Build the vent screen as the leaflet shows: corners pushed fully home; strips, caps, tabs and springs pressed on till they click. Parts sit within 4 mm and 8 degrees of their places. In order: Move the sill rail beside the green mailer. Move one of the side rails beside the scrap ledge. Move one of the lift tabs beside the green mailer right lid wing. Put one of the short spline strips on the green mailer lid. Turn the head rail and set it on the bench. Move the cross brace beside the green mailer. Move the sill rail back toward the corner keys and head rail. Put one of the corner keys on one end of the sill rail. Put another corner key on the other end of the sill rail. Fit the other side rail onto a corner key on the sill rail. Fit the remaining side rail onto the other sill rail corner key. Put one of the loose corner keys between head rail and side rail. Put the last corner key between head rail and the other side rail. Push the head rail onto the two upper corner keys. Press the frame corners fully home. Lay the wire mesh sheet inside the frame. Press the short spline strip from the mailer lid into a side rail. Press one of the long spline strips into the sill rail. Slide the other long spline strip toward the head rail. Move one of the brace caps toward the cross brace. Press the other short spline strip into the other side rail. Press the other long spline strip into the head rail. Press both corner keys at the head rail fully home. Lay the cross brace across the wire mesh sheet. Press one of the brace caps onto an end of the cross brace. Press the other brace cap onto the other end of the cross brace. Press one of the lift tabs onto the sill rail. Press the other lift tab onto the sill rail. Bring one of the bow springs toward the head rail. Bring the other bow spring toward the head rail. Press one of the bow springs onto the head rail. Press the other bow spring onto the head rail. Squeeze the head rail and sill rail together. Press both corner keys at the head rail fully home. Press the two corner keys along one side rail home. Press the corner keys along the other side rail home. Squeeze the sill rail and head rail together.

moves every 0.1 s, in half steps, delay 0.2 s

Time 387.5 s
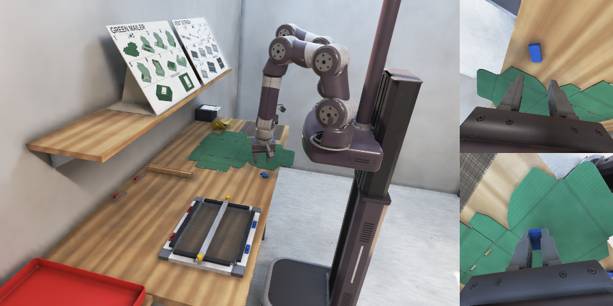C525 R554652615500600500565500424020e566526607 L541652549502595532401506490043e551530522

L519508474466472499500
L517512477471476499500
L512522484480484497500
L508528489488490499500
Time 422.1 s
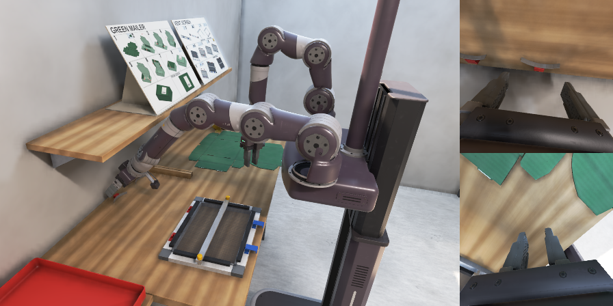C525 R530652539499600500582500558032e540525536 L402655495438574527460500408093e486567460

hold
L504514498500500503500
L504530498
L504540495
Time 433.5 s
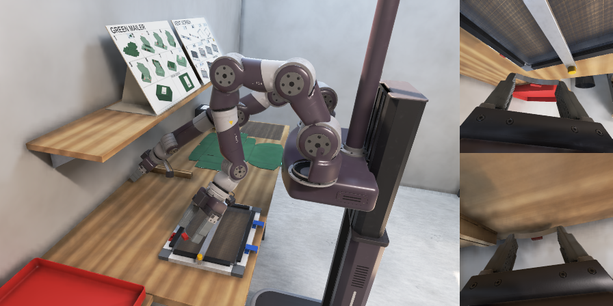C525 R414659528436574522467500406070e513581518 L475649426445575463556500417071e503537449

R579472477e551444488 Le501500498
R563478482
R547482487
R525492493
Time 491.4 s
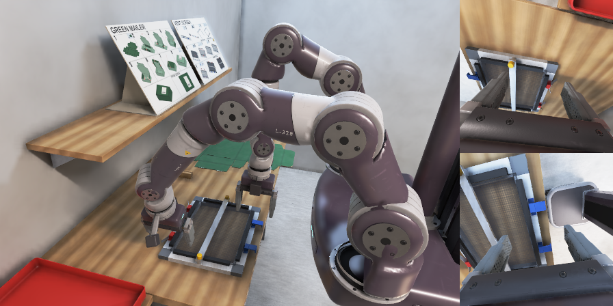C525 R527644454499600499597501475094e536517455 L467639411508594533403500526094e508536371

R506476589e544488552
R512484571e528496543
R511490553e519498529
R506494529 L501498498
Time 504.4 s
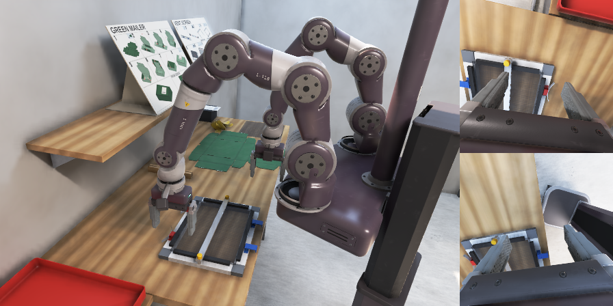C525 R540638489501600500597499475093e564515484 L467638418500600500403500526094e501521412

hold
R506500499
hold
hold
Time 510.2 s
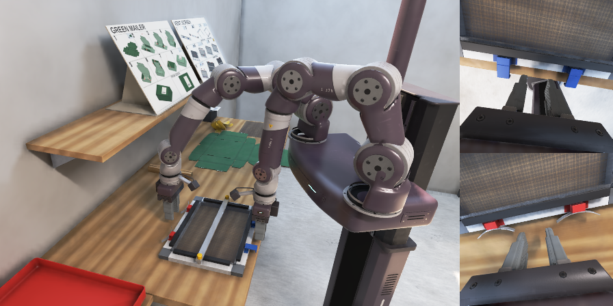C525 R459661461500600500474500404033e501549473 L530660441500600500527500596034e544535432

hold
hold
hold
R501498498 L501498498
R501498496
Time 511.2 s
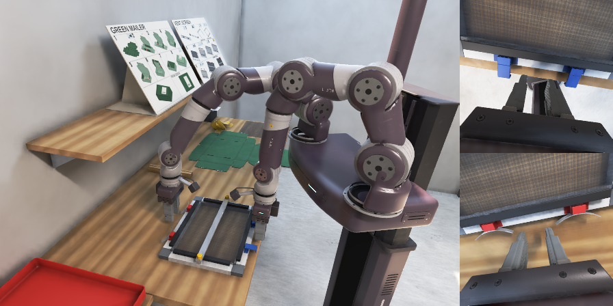C525 R459661460500600500474500403033e501549472 L530660441500600501527499596034e544536432

R507514498 L500514503499498502500
R508520499500498500500 L498520503
R508522499 L496522505500498500500
R507518498500498500500 L499520502
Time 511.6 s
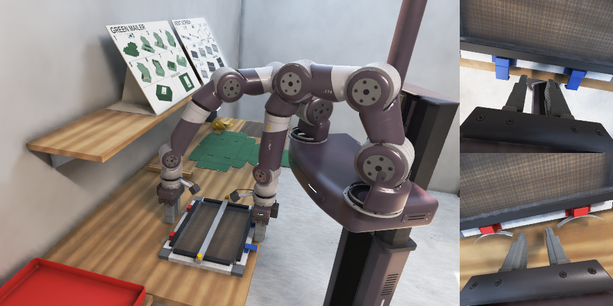C525 R460664460500600500474500403033e501551472 L530663442499600500526500597034e543538433

R506514499 L499514502
hold
R503500500
hold
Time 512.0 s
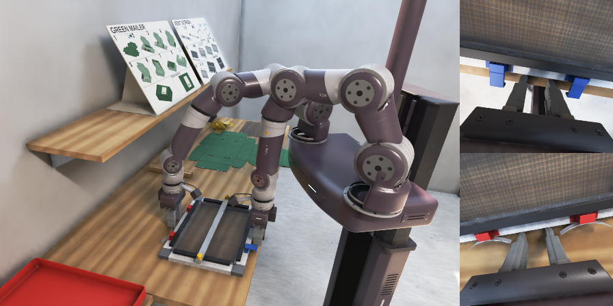C525 R461668460500600500475500403033e501554472 L529666442500600500525500597034e541541434

hold
R504498498 L497500500
R510498497 L493500502
R512498497 L493498502500498500500
R512498497 L494498501
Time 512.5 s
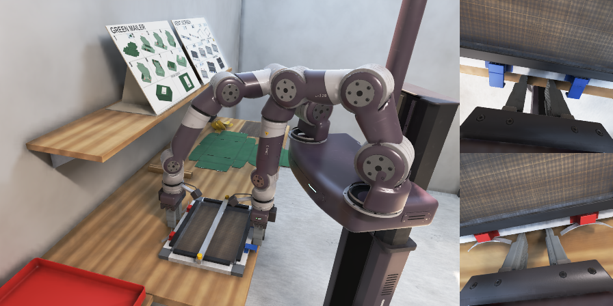C525 R461667460500600500475500403033e501553472 L529666442500600500525500597034e541541434

R514500498 L492498501
R517500497 L490498503
R521500495501500498500 L485498504500500503500
R524500495 L481498506
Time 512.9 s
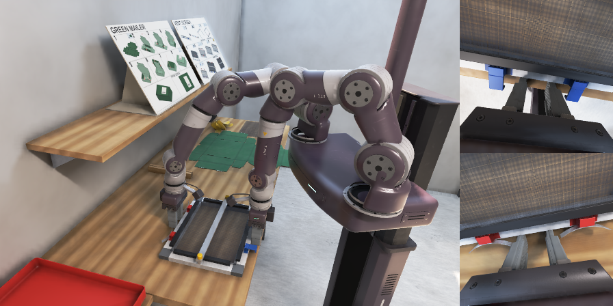C525 R462667459499600500476499403034e501552471 L528666442501600500525500597034e540542434

hold
hold
hold
R527504497 L478498509
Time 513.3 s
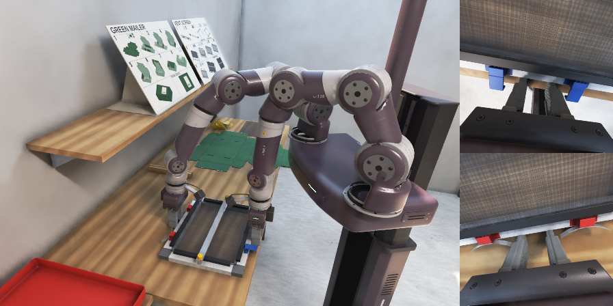C525 R462667459497600500476499403034e502552471 L528666442502600499525501597034e540542434

R530504497 L476498509
R532504497 L472498511
R534504498
R534506498 L469498512
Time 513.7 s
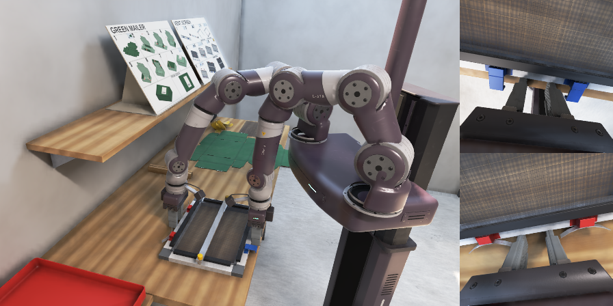C525 R462667459496600500476499403034e502551470 L528666442503600498525501597034e540542434

hold
hold
R537508497
L468498513
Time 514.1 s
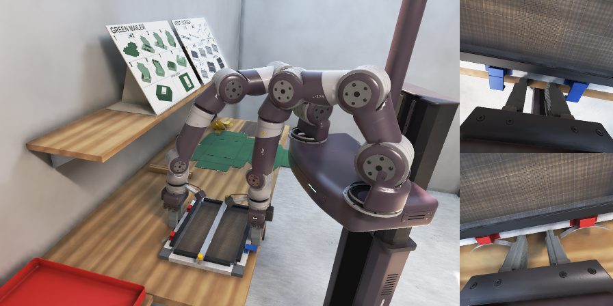C525 R462666459495600500476499403034e502551470 L528666442504600498525501597034e539542434

hold
R540506497 L465498514
hold
hold
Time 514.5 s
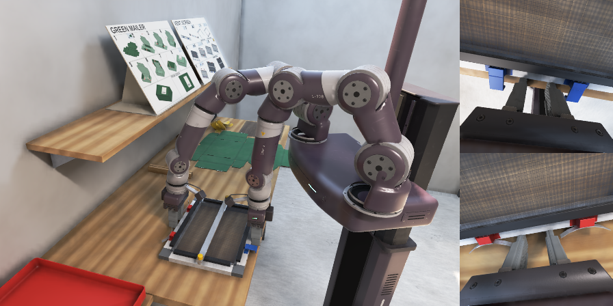C525 R462666458494600500476499403034e502551470 L528666442504600498525501597034e539542434

R538510499
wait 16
R532508501 L473498513
R523508502 L483498510
R518508503 L490498507
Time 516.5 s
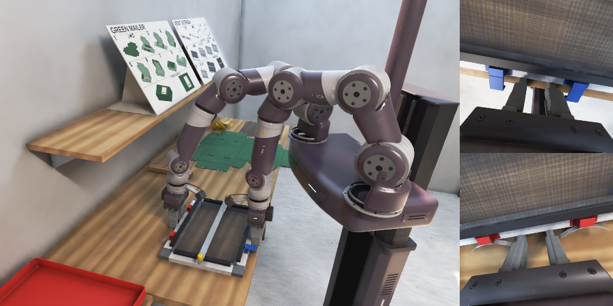C525 R462666458494600501476499403034e502551470 L528666442504600498525501597034e539542434

R512502504 L495494506
R505486504 L502482504
R499470504 L506466502
R496460502 L507460500
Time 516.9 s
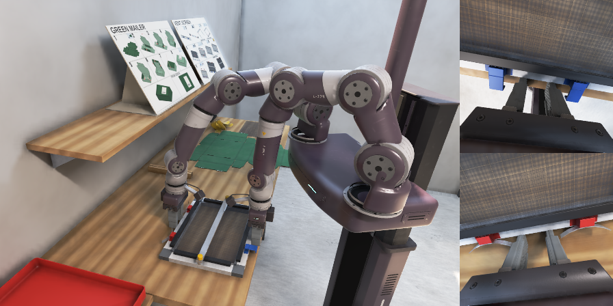C525 R463667459498600500476500403033e502552471 L528666442501600499525501597034e541541434

R497466500 L508466499
R500480500 L504480498
R500492500
hold
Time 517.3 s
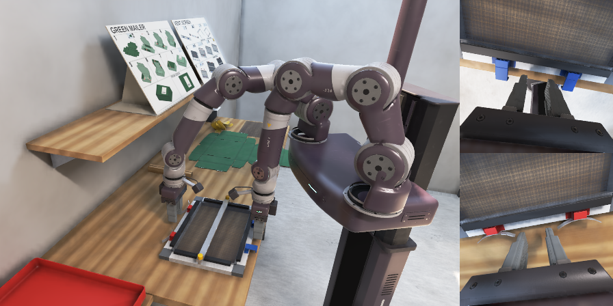C525 R462660460500600500476500403033e502547472 L529659442499600500525500597034e544534432

hold
R504476501500498500540 L502478497500500500540e512484487
R508452503500496500540 L499454492500500500540
R518432516500486500540 L492438474500500500540
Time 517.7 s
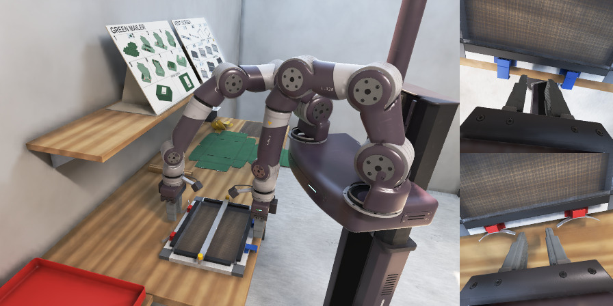C525 R462660460500600500476500403033e503546472 L529659442500600500525500597034e545533431

R529426529500478500527 L486434458500500500521
R534432535500474500500 L483438453
R532442534500474500500 L483446455
R527456527501478498500 L486458465
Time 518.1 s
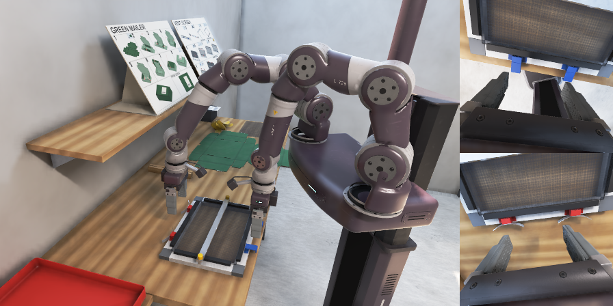C525 R465646464499600500487500401094e509533476 L527646436500600500525500597094e549523423

R519468521501482498500 L490468473
R510482513 L495482484
R506492505
hold
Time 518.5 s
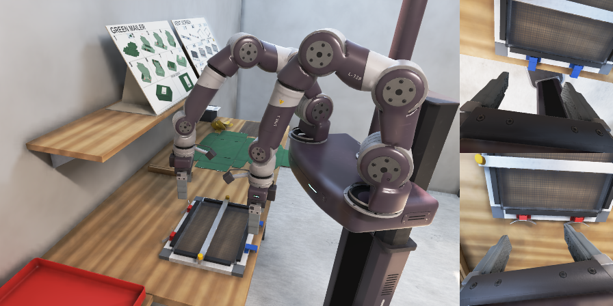C525 R470638469500600500501500400094e513526479 L524638429500600500525500597094e551518417

hold
hold
hold
hold
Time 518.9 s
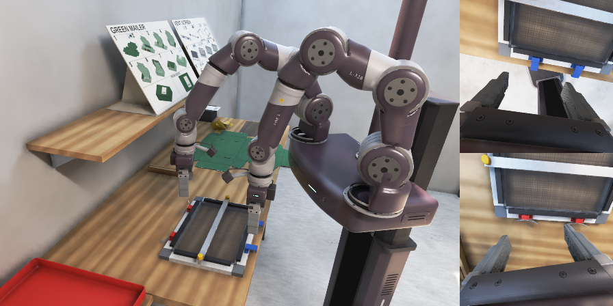C525 R470638469500600500501500400094e513526479 L524638429500600500525500597094e551518417

hold
hold
hold
hold
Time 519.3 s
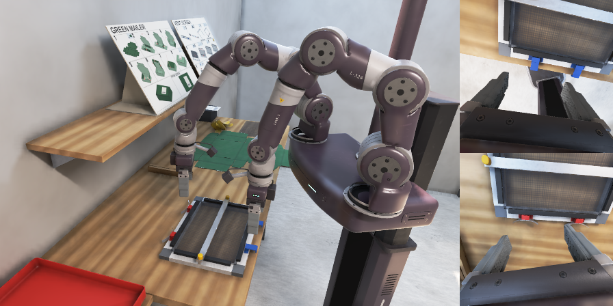C525 R470638469500600500501500400094e513526479 L524638429500600500525500597094e551518417

hold
hold
hold
hold
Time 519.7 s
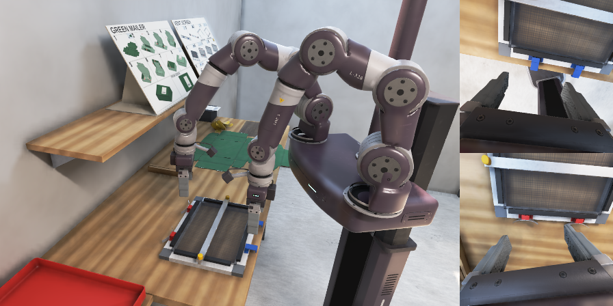C525 R470638469500600500501500400094e513526479 L524638429500600500525500597094e551518417

done
